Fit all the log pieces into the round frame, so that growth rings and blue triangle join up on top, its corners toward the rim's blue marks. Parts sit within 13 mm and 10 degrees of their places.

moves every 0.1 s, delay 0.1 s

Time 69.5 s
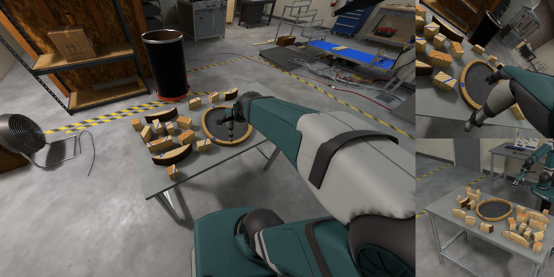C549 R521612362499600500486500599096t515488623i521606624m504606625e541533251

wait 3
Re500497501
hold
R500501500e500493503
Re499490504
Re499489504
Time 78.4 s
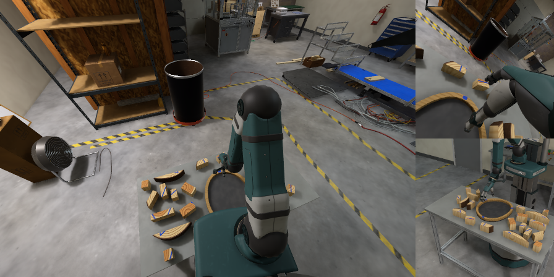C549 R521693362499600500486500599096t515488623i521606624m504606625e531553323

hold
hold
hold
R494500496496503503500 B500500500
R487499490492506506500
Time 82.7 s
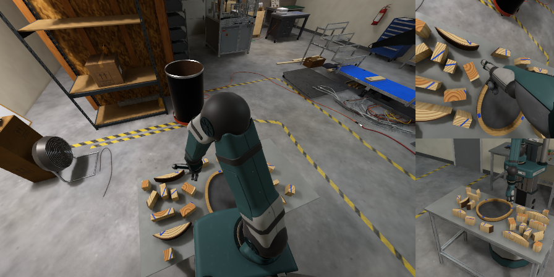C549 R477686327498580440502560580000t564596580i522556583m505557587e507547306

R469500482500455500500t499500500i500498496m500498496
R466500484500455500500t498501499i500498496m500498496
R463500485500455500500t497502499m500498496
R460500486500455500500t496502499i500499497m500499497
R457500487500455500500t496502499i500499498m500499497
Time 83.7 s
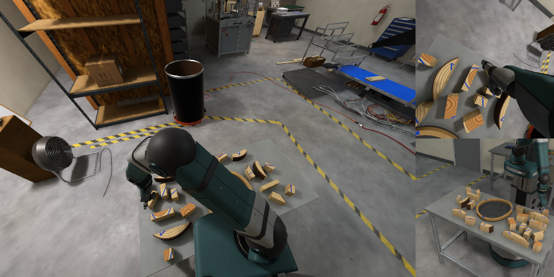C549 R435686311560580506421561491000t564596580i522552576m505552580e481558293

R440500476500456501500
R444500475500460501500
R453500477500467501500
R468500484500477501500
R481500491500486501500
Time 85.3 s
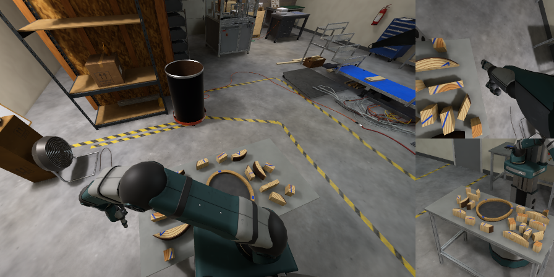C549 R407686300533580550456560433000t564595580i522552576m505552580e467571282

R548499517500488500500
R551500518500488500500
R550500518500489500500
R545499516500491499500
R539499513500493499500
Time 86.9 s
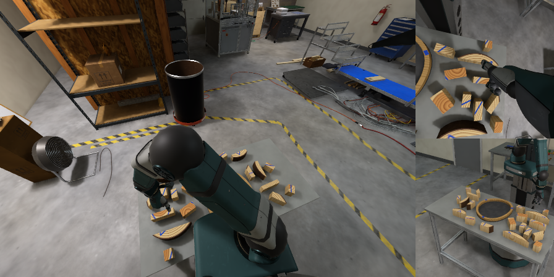C549 R445686315517580558477560423000t564595580i522552576m505552580e485553289

R527499516500507500500
R540499522500511500500
R551500527500515500500
R558500529500517499500
R555500525500517499500
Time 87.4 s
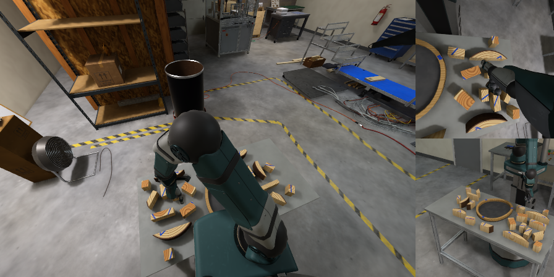C549 R466686326528580553462560430000t564595580i522552576m505552580e493550296

R549500520500515500500
R534499512500511500500
R520500506500506500500
R510500503500503500500
R505500502500502500500
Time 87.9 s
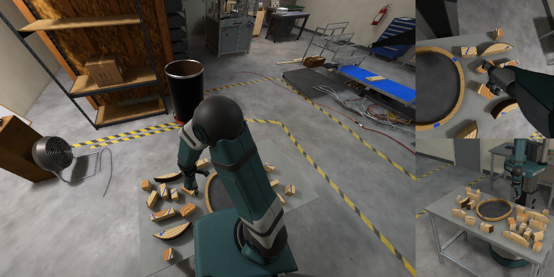C549 R485686334538580547449560439000t564595580i522552576m505552580e504547302

hold
hold
hold
R504500507500503500500
R510500517500506500500
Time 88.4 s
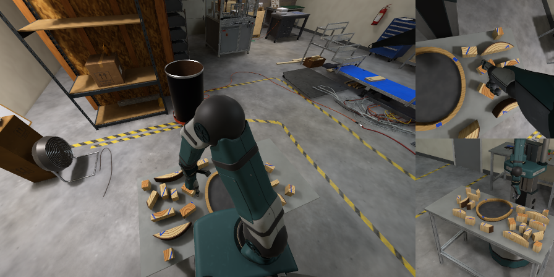C549 R486686335539580546448560440000t564595580i522552576m505552580e504547303

R520500529499511500500
R529500539500515500500
R540500547500518500500
R549499549500520500500
R557500543500521500500
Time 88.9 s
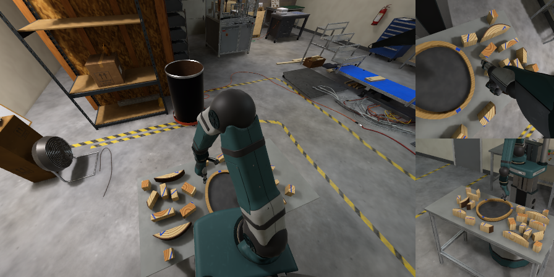C549 R502686354550580534434560455000t564595580i522552576m505552580e512549313

R563500534500522500500
R568499527500522500500
R571499524501521500500
R569500526501520500500
R565500530500518500500
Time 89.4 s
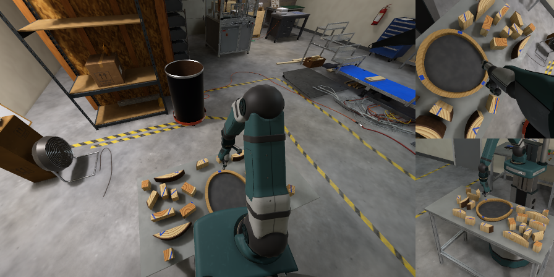C549 R537686370559580512422560484000t564595580i522552576m505552580e531552323

R561500536500516500500
R559500540501514500500
R558500542501512500500
R556500541501511500500
R549500538501509500500
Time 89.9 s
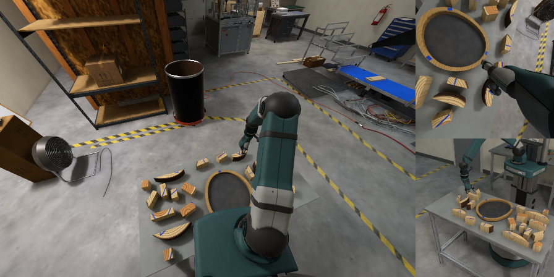C549 R570686390560580495420560506000t564595580i522552576m505552580e549562332

R541500532500507500500
R529500523501505500500
R517500514
R508499507501501500500
R503499503
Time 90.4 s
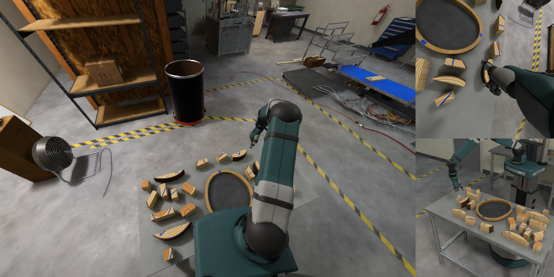C549 R587686403559580489421560514000t564595580i522552576m505552580e559575339

R501500501
hold
hold
hold
R506500497500505500500
R513500493500510500500
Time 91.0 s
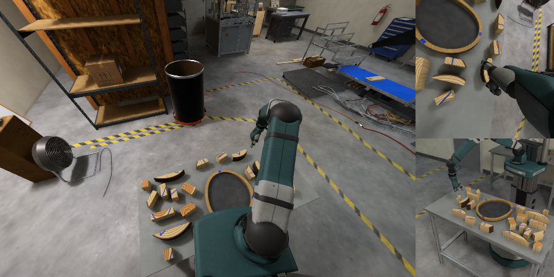C549 R587685404559580489422560515000t564595580i522552576m505552580e559575339

R524500486500518500500
R533500481500527500500
R539500476500534500500
R542500472500538500500
R542500470500540500500
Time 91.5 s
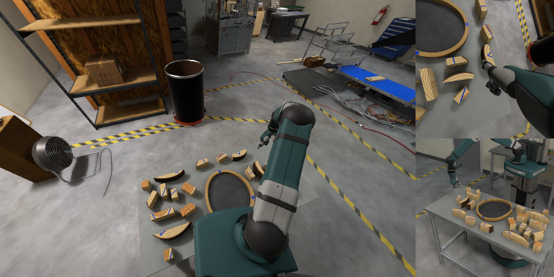C549 R603686393547580463437560549000t564595580i522552576m505552580e568575336

R540500470500541500500
R538499472500540500500
R535499474500539500500
R530500477500535500500
R524500481500530500500
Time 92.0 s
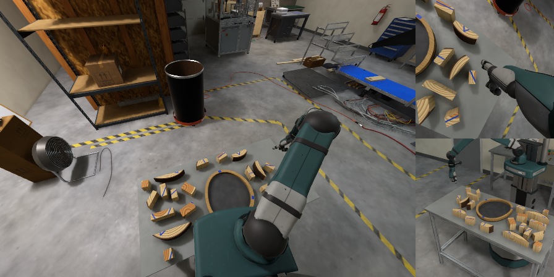C549 R623685377509580440488560579000t564595580i522552576m505552580e581575328

R516500488500521500500
R509500494500512500500
R504500497500506500500
R502500498500503500500
hold
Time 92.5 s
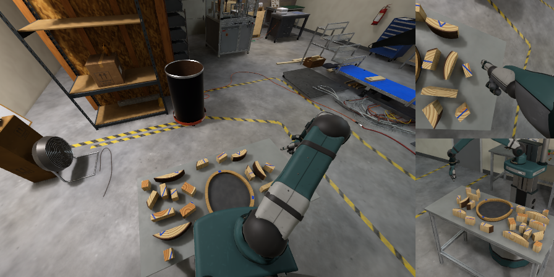C549 R628686372491580440511561579000t564595580i522552576m505552580e587576325

hold
hold
R490499500498503502500
R477498499494506504500
R458496498489511508500
R443494498483515509500
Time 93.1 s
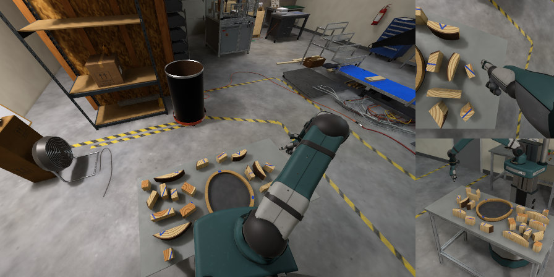C549 R624685372486577438513564576000t564595580i522552576m505552580e585575326

R437492498479516508500
R439491498478515506500
R456493499483511503500
R474495499489506501500
R488497499494503501500
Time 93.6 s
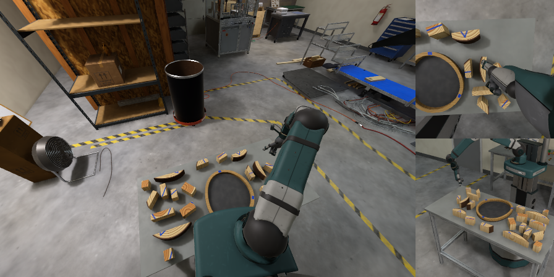C549 R593680370461550423521586546000t564595580i522552576m505552580e576576333

R496499499497502501500
R499500500
R500500500499500500500
hold
R500500499500500500500
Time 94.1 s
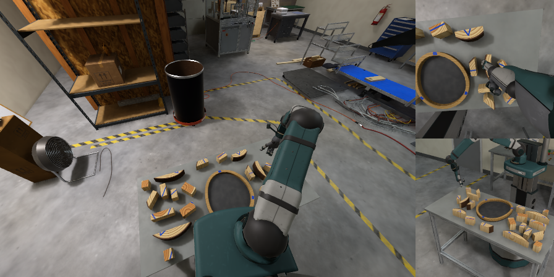C549 R589679370458545422522589540000t564595580i522552576m505552580e574577334

hold
hold
R503500494500504499500
R507500487501509496500
R513500477502516493500
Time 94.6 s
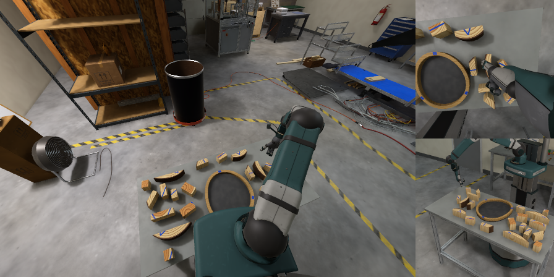C549 R589679369456545422523589539000t564595580i522552576m505552580e575577333

R518501467502524491500
R522502459502531489500
R524502456503535488500
R525502458503536488500
R526503460503537488500
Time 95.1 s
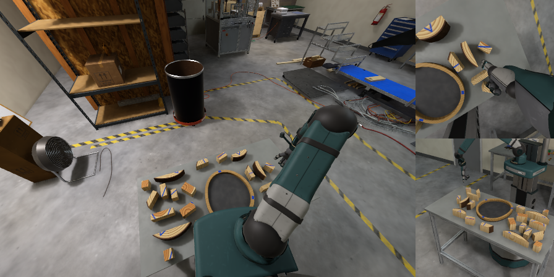C549 R599681351434558452554581524000t564595580i522552576m505552580e581563319

R527504463503538488500
R529505465503538489500
R531505467503538490500
R533505469503537490500
R532504473503533491500
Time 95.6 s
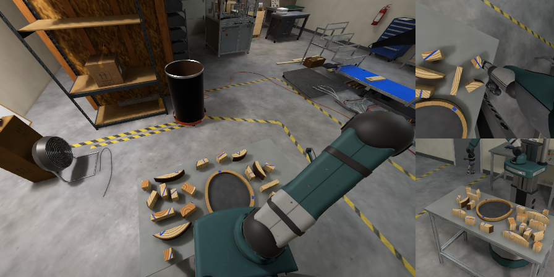C549 R616684332433574506572567480000t564595580i522552576m505552580e586554301

R529503477503528493500
R521502485502520495500
R513502491501511497500
R507501496501505498500
R504500499501503499500
